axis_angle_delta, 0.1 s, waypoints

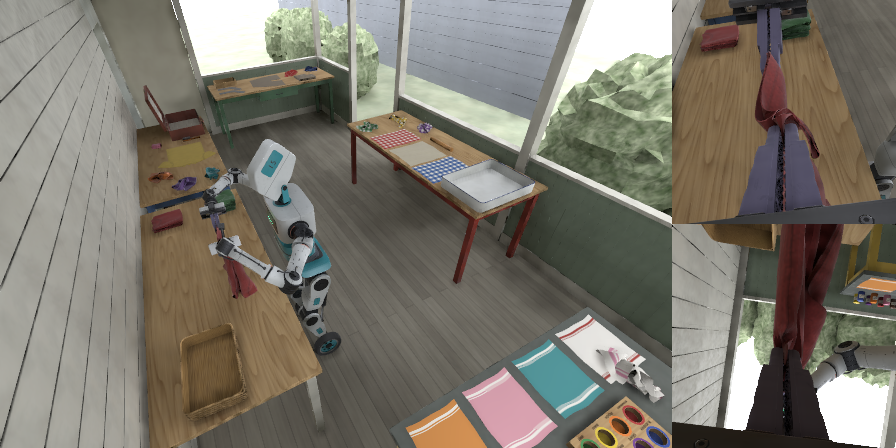R 425 -11 441, 6 97 -25, -100 6 0, 3. L 413 134 467, 1 -82 -58, -100 -1 0, 4. Base. Camera 389 1420 1506, -31 -71 -64, -90 44 -5

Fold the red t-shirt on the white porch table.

right position: -0.2 -1.0 3.8; rotation: -0.80 0.06 0.59 5.9; gripper: 0.6
left position: 0.0 -0.9 0.1; rotation: -1.00 0.01 -0.02 2.2; gripper: 0.0
base: 0.0 0.0 -0.1
